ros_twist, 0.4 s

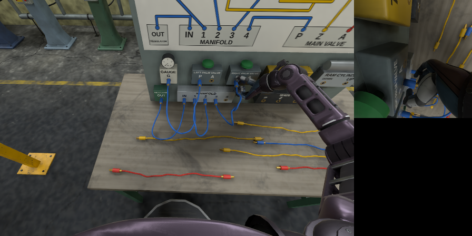R 602 -227 987, 57 79 -21, -14 -17 -98, 19, tips 14 17 91, 14 62 91, 5 36 61, -9 34 54, -18 32 50. Base. Head 2 56. Camera 122 -2 1446, 56 2 -83, 3 -100 0

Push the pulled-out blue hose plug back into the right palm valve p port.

twist: {linear: {x: -0.028, y: -0.074, z: 0.022}, angular: {x: -0.03, y: -0.03, z: 0.03}}
gripper: {position: 0.018}
thumb: {thumb_x: 0.000, thumb_y: 0.000, thumb_z: 0.000}
index: {index_x: 0.000, index_y: 0.000, index_z: 0.000}
middle: {middle_x: 0.000, middle_y: 0.000, middle_z: 0.000}
ring: {ring_x: 0.000, ring_y: -0.003, ring_z: 0.002}
little: {little_x: 0.000, little_y: 0.000, little_z: 0.000}
cmd_vel: {linear: {x: 0.000, y: 0.000}, angular: {z: 0.000}}
head: {pan: 0.00, tilt: 0.00}
